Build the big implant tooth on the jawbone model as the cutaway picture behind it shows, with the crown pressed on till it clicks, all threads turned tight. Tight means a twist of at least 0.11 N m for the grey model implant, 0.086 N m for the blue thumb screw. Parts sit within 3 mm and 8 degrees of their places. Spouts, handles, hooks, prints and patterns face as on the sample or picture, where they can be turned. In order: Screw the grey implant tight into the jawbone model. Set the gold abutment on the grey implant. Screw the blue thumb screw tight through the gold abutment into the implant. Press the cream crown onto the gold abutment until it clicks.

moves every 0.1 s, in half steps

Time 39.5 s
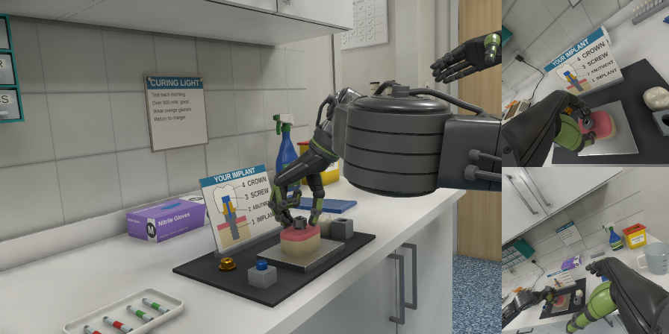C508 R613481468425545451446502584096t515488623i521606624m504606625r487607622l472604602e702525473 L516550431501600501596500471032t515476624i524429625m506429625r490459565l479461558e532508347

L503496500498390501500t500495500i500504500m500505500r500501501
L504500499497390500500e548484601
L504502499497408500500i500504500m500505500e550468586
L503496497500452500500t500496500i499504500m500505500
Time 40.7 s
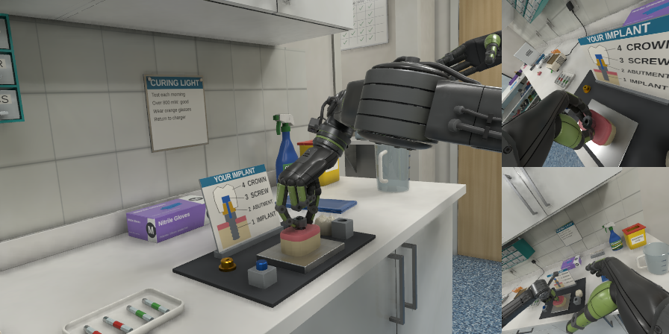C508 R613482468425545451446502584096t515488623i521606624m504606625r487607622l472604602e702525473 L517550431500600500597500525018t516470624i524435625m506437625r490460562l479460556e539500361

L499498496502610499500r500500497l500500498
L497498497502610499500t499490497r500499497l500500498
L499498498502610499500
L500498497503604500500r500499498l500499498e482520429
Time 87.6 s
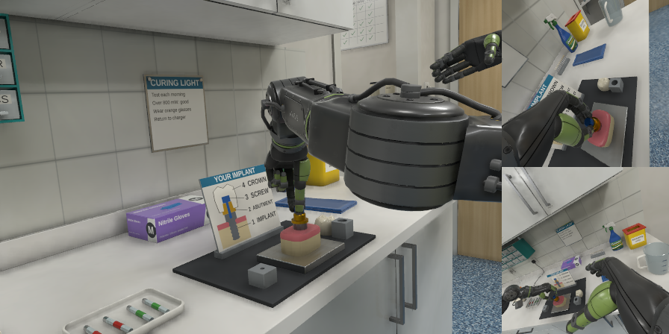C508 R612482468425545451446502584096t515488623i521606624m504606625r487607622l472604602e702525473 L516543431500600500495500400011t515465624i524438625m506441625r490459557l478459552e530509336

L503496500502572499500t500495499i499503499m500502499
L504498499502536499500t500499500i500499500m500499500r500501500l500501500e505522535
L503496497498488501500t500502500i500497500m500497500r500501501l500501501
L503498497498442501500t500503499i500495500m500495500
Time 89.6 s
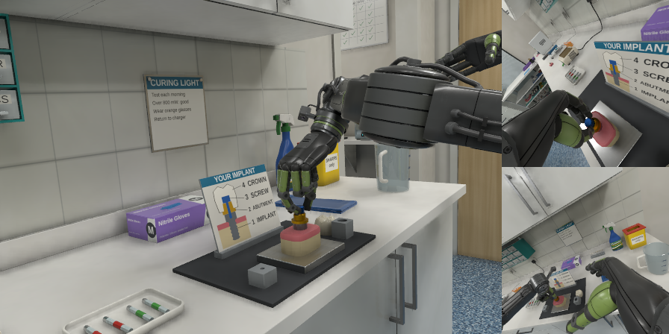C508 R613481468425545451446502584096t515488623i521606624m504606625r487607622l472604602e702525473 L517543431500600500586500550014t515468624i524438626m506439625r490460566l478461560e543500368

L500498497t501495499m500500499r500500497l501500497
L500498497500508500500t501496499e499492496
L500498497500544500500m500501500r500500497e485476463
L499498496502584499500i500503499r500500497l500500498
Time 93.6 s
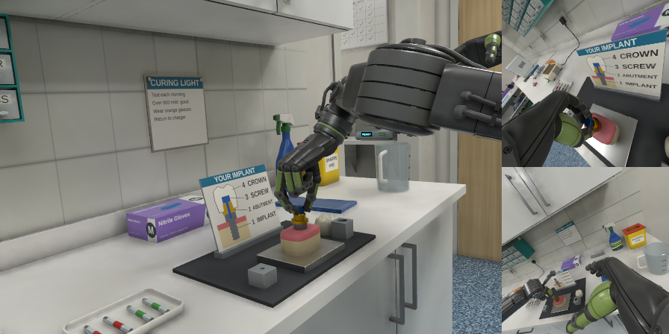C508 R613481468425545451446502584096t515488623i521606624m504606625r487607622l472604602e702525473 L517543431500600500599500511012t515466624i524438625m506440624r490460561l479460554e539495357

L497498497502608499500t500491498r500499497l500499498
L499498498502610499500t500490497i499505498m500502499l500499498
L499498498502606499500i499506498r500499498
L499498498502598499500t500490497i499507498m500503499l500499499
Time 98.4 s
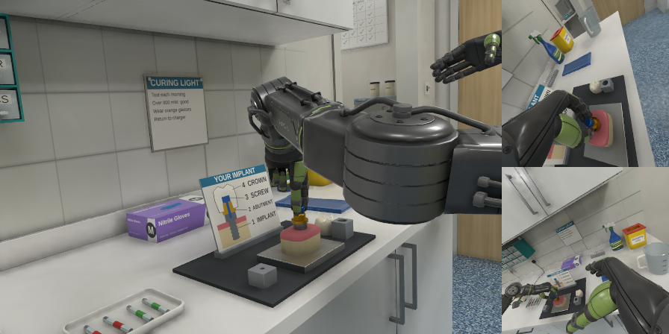C508 R613481468425545451446502584096t515488623i521606624m504606625r487607622l472604602e702525473 L516543431500600499489499401017t515469624i524436626m506437624r490458556l478458551e530512337

L503498497501412502500t500505501m500496501r500501506l500501503
L503498500500412500500i499498500l501502506
L503498500500408500500i499501500l500501503
L503498500500404500500r500500502l501502503e506490532
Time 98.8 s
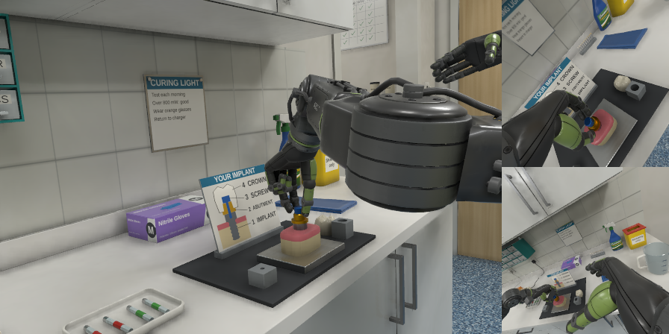C508 R612481468425545451446502584096t515488623i521606624m504606625r487607622l472604602e702525473 L516544431500600500554499416027t514474625i524432626m506433625r490459562l479460556e530508335

L503496500500400500500i500501500r500500502l500501503
L504498499500394500500
L503498497498390501500r500500502e526474588
L502498499497388500500t501495500i500505500m500504500r500500502
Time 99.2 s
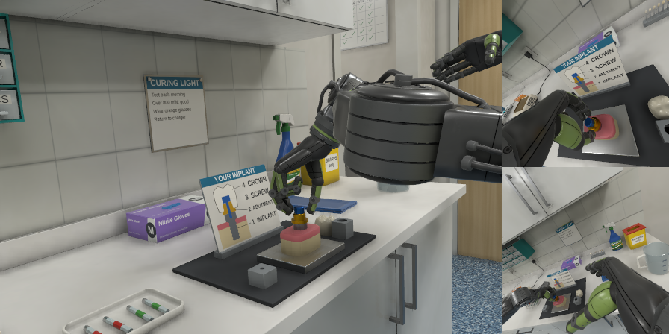C508 R612481468425545451446502584096t515488623i521606624m504606625r487607622l472604602e702525473 L516544431501600501595500469026t514474625i523432626m506433625r490460564l478461559e533505349

L503496500497390500500t501494500i500506500m500505500e545478601
L504500499497394500500t500494500i500506500m500505500e555466597
L503496497498428501500t500495500i500505500m500505500
L503496497t500495498i500503499m500502499
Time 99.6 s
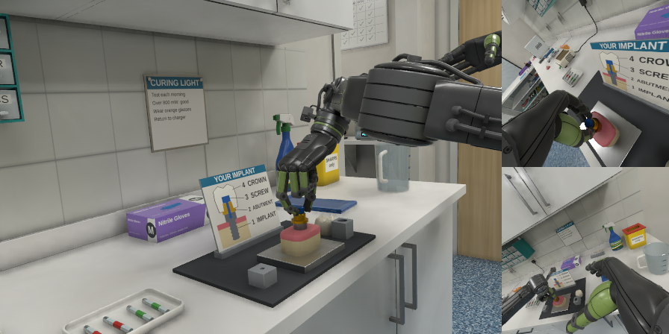C508 R613482469425545451446502584096t515488623i521606624m504606625r487607622l472604602e702525473 L517543431500600500587500549014t515468625i524438626m506439625r490460566l478461559e543499367

L502500496500496500500t501492497i499505498m500503498r500500498l501499498
Lt501491497m500503498r500500497
L500498497500504500500i499506498l501499497e503492500
L499496496500536500500t501490497i499507498m500503499r500500497e490474469
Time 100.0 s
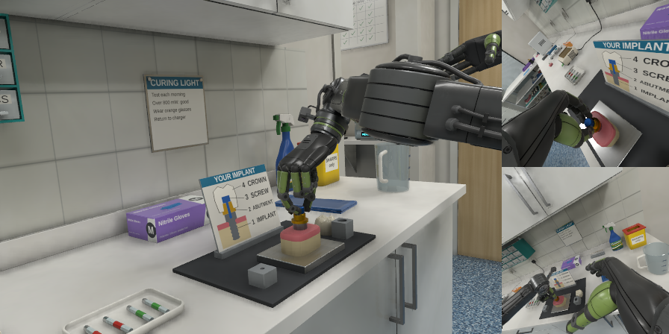C508 R613481468425545451446502584096t515488623i521606624m504606625r487607622l472604602e702525473 L517543431500600500587500550012t515466624i524439625m506441624r491460564l479460557e543499367

L499498496502578499500t501493499i499505499m500501500r500500497l500500498
L499498496502602499500l500500498
L499498496502608499500t501492498i499506498m500502499r499500497l500500498
L497498497502610499500t501491497l500499498
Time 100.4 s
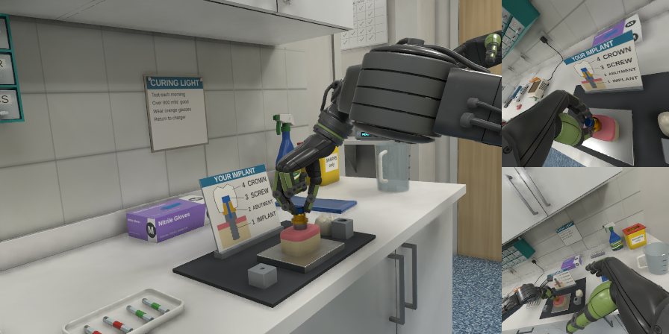C508 R613481468425545451446502584096t515488623i521606624m504606625r487607622l472604602e702525473 L516543431500600500598500482011t515466624i524438626m507440624r490460560l479460554e535497350

L499498498502610499500t501490497i499508498m499503499r500499497l500499498e474522415
L500498497502604499500l500499498
L500498497502596499500r500499498
L500498500502590499500i498508497l500499499
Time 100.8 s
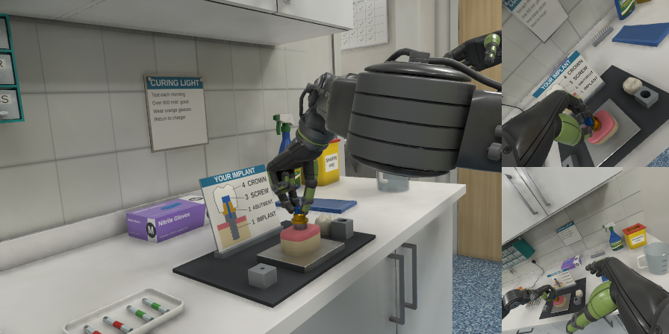C508 R612481468425545451446502584096t515488623i521606624m504606625r487607622l472604602e702525473 L516543431500600500557500418010t515465624i524438626m506441624r490459557l478459552e531503335

L500498500502588499500
L500498500502588499500r500499499
L500498500502588499500
L501496502501588502500e503542557
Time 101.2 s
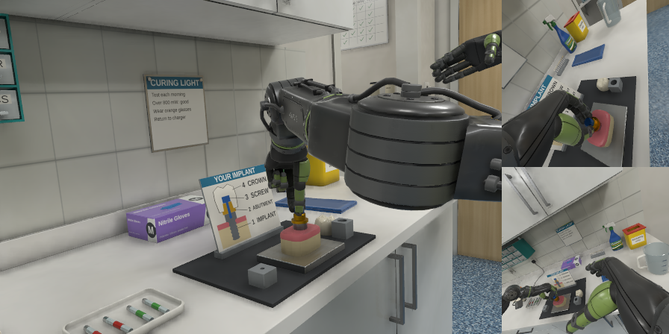C508 R612481468425545451446502584096t515488623i521606624m504606625r487607622l472604602e702525473 L516544431501600500502500400010t515465624i524438626m506441624r490458556l478458551e530509336

L503498500501570502500t500496499i499504499m500501500
L503498497502534499500t500499500i500499500m500499500r500501500
L503498497500488500500t500502500i500497500m500497500
L503498497498442501500t500504500i500496500m500495500
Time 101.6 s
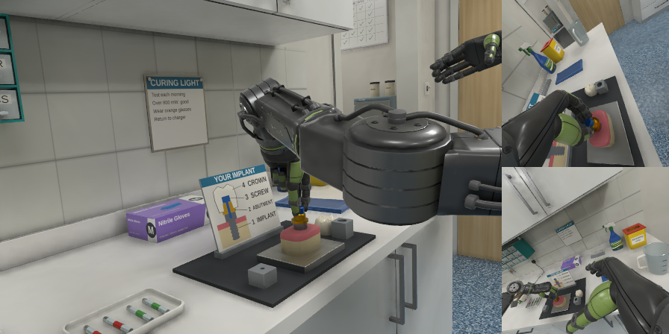C508 R612482468425545451446502584096t515488623i521606624m504606625r487607622l472604602e702525473 L516544432501600500469500405013t515467625i524437626m505440624r490459556l478458551e531513341

L503498495498416501500t500507500i500494500m500492501r500501502l500501501
L502498496501410502500i500497500m500493501r500501504l500500503
L502498499500408500500m501496501l500501504
L503496500500406500500m501499500r500500506e502490509
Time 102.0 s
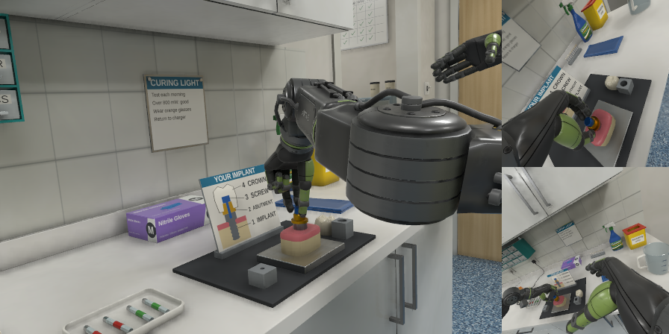C508 R613481468425545451446502584096t515488623i521606624m504606625r487607622l472604602e702525473 L516544431500600500533500406026t515473625i524432626m506432625r490460560l478459554e530510334

L503498500500406500500l501503504
L503498500500402500500r500500504l501502503
L504496499500394500500l501501503
L504498499498390501500r500500502e524478585
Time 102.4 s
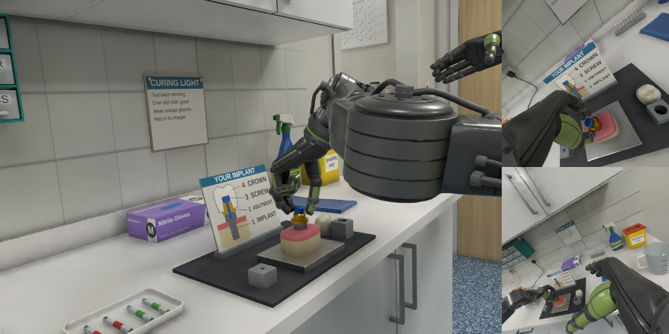C508 R612481468425545451446502584096t515488623i521606624m504606625r487607622l472604602e702525473 L516544431501600500583500445026t515474625i524433626m506433625r490460565l479461558e531508343

L502498499497390500500
L503498500497390500500t500494500i500506500m500505500l500500501e541482596
L504500499497390500500e552466597
L503498497498416501500t500494500i500506500m500505500e547464575
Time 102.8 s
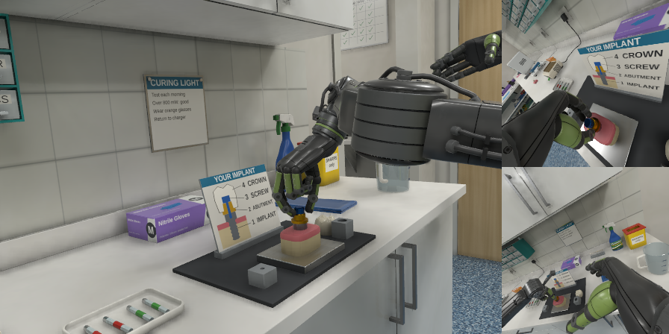C508 R613482468425545451446502584096t515488623i521606624m504606625r487607622l472604602e702525473 L516544431501600500594499534018t515470625i524437626m506436625r491460566l479461559e540502363

L503494497498460501500t500496500i500504500m500505500
Lt501496499i500503499m500501500
Lt501493498i499505498m500502499r500500498l500500498
Lt501495498r500500497
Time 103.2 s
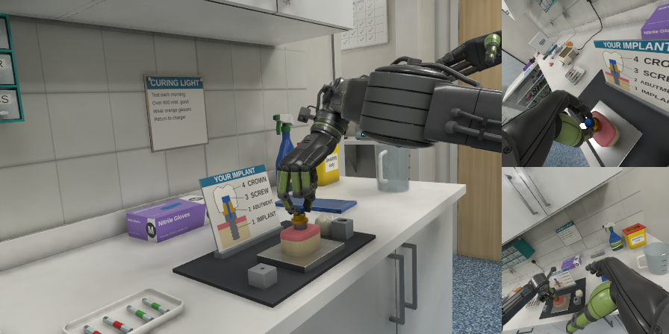C508 R613481468425545451446502584096t515488623i521606624m504606625r487607622l472604602e702525473 L517544431500600500586500550013t515467625i524439626m506439625r491460566l479461559e543500368

Lt501493498i499505498m500502499l501500497
L500498497500508500500i499505499r500500497
L499496496502544499500r500500497l501499497e484478462
L499496496502584499500t501493498i499506498
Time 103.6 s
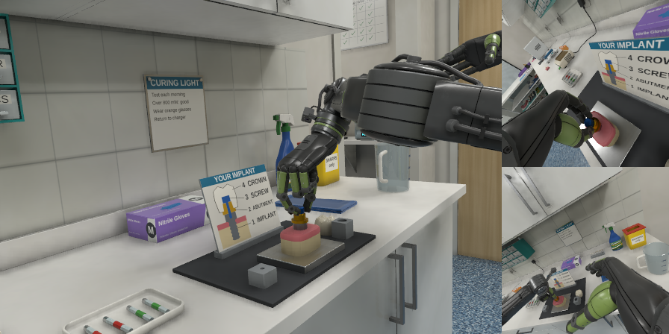C508 R613482468425545451446502584096t515488623i521606624m504606625r487607622l472604602e702525473 L517544431500600500590500544012t515466624i524439626m506440624r491460562l479461556e541498364

L499498496502604499500t501492498m500502499r499500497l500500498
L499498496502610499500t500491497i499507498l500500498
L500496497502610499500t500490497m500502499r500500497
L500496497503608500500t500489497i499508498m500503500r500499498l500499498e476520418
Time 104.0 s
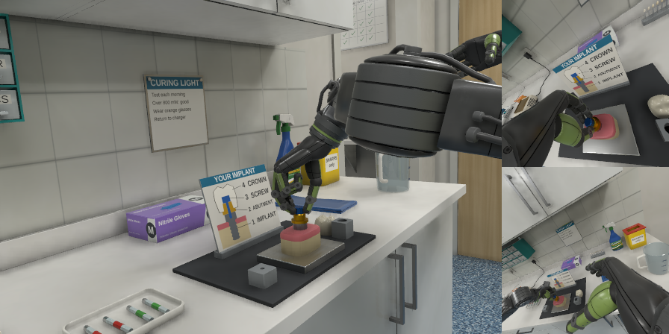C508 R613481468425545451446502584096t515488623i521606624m504606625r487607622l472604602e702525473 L516544431501600499591499459011t515466624i524438626m506441624r490460559l479460553e533500344

L499496498503604500500t500490497i498509497r500499498
L500496500502600499500l500499499
L500498500502594499500r500499499l500499499
L502498499502590499500
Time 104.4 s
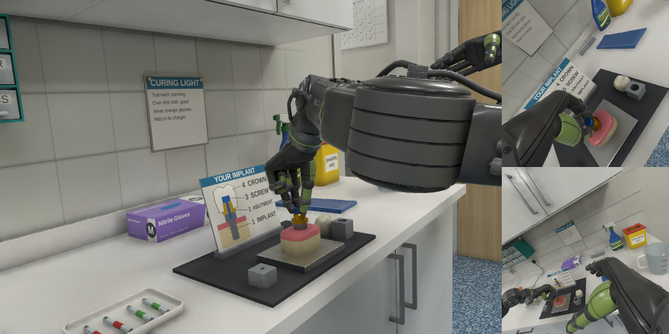C508 R612481468425545451446502584096t515488623i521606624m504606625r487607622l472604602e702525473 L516544431500600499538500407010t515466624i524439626m506442624r490459557l478459552e530506334

L502498499502588499500
L502496499502590499500m500502499r499499499
L502496499502588499500t500492498i499507498e506534557
L503498497502558499500t500497499i500503499m500501499r500499500
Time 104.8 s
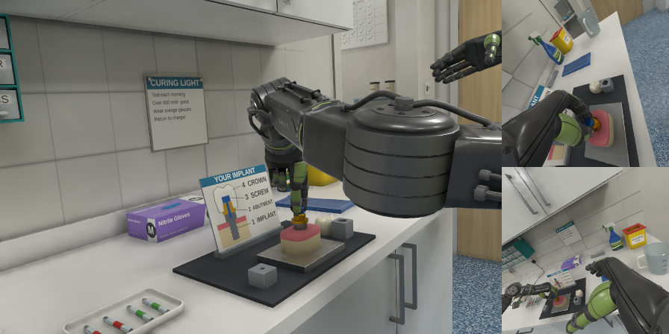C508 R612482468425545451446502584096t515488623i521606624m504606625r487607622l472604602e702525473 L515544432500600500472500404011t515466624i524438626m506441624r490458556l478459551e530512340

L503498497500518500500t500501500i500499500m500499500r501501501
L503496497497470500500t500503500i500497500m500497500
L505496496499430498500t500505500i500495500m500495500
L503498495500410500500t500506500i500494500m500493501r500500503l501502502
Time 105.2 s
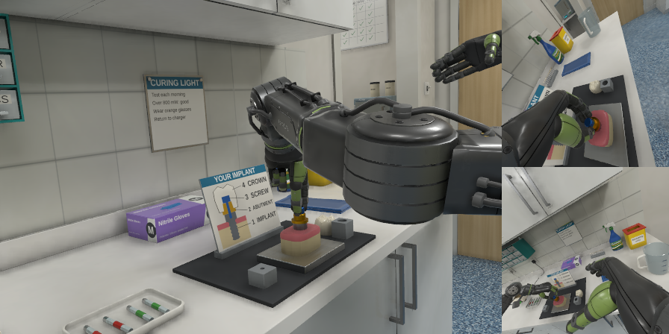C508 R613481468425545451446502584096t515488623i521606624m504606625r487607622l472604602e702525473 L516544431501600499489500401017t516469624i524435626m506438624r491459557l478459551e530512337

L502498496501408502500i500497500m500493501r499501504l500502505
L503498500501408502500l500502505
L501498502500406500500m500498500r500501506e503488516
L503498500500402500500m500501500r500500504
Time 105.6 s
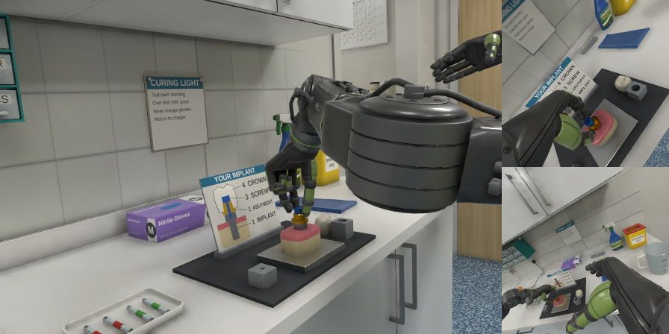C508 R612481468425545451446502584096t515488623i521606624m504606625r487607622l472604602e702525473 L516544431500600500548500412026t515473624i524432626m506432625r490460561l478461556e530509335

L503498500500396500500r500499503l501500502
L503498500500394500500t500495500i500507499m500508500r500500502l501500503
L503498500497398500500m500505500
L503498497497416500500i500506500m500505500
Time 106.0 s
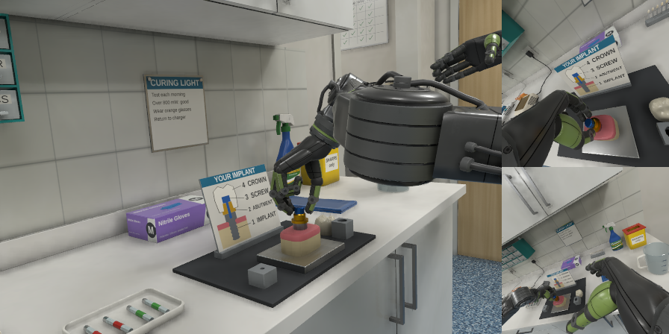C508 R613482468425545451446502584096t515488623i521606624m504606625r487607622l472604602e702525473 L516544431500600501598500479018t515470624i524437625m506437625r490460566l479461559e533506349

L503496497498452501500t500496500i500504500m500504500
Lt500496500i500499500
Lt499500500i500502500m500501500
Lt500496499i499504499m500501499r500500499l500500499
